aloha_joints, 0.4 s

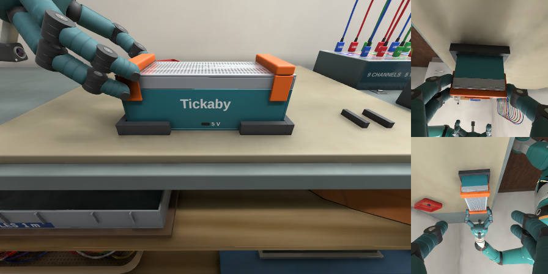R joints 71 97 -40 124 -39 55 37, 389 -152 180, 0 78 -63, -100 0 1, 96, tips 0 -57 145, 12 55 147, -12 56 147. L joints 108 85 -99 127 -40 27 26, 400 82 77, 1 -79 -62, 100 1 0, 75, tips 0 45 145, 12 -47 147, -12 -47 147. Torso joints 425. Base. Head 0 33. Camera 191 0 117, 83 0 -55, 0 -100 0
[1.889, 1.487, -1.734, 2.211, -0.695, 0.470, 0.455, 0.59, 0.000, 0.045, 0.145, 0.012, -0.047, 0.147, -0.012, -0.047, 0.147, 1.240, 1.694, -0.696, 2.167, -0.687, 0.962, 0.643, 0.76, 0.000, -0.057, 0.145, 0.012, 0.055, 0.147, -0.012, 0.056, 0.147, 0.425, 0.000, 0.000, 0.000, 0.001, 0.584]

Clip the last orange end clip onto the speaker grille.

[1.894, 1.507, -1.726, 2.217, -0.687, 0.488, 0.455, 0.69, 0.000, 0.055, 0.145, 0.012, -0.055, 0.147, -0.012, -0.055, 0.147, 1.240, 1.693, -0.697, 2.167, -0.687, 0.962, 0.644, 0.77, 0.000, -0.058, 0.145, 0.012, 0.056, 0.147, -0.012, 0.056, 0.147, 0.425, 0.000, 0.000, 0.000, 0.001, 0.584]
